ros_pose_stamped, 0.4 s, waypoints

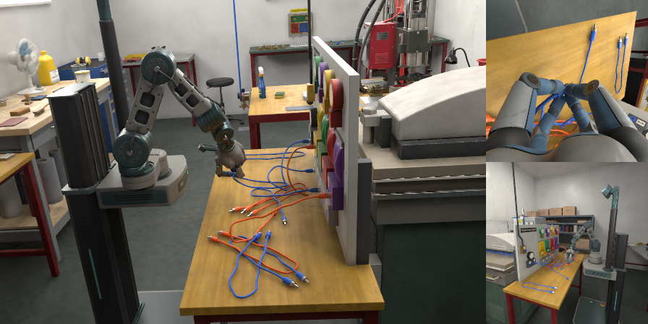R 360 63 899, 6 59 -81, 83 42 37, 8, tips 0 -20 154, 9 0 157, 0 7 157, -17 0 154. Base. Camera 522 -1462 1522, -8 93 -36, 100 6 -7
pose: {position: {x: 0.3599, y: 0.0633, z: 0.8993}, orientation: {x: -0.458, y: -0.833, z: -0.287, w: 0.120}}
gripper: {position: 0.0081}
thumb: {thumb_x: 0.0000, thumb_y: -0.0201, thumb_z: 0.1539}
index: {index_x: 0.0088, index_y: 0.0000, index_z: 0.1570}
middle: {middle_x: 0.0000, middle_y: 0.0070, middle_z: 0.1566}
ring: {ring_x: -0.0169, ring_y: 0.0000, ring_z: 0.1541}
base: {forward: 0.0000, left: 0.0000, turn_left: 0.000}

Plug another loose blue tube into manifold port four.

pose: {position: {x: 0.3867, y: 0.0282, z: 0.9071}, orientation: {x: -0.629, y: -0.717, z: -0.298, w: 0.036}}
gripper: {position: 0.0000}
thumb: {thumb_x: 0.0010, thumb_y: 0.0099, thumb_z: 0.1339}
index: {index_x: -0.0392, index_y: 0.0000, index_z: 0.1070}
middle: {middle_x: 0.0000, middle_y: -0.0400, middle_z: 0.1066}
ring: {ring_x: 0.0252, ring_y: -0.0020, ring_z: 0.1181}
base: {forward: -0.0001, left: 0.0000, turn_left: 0.000}
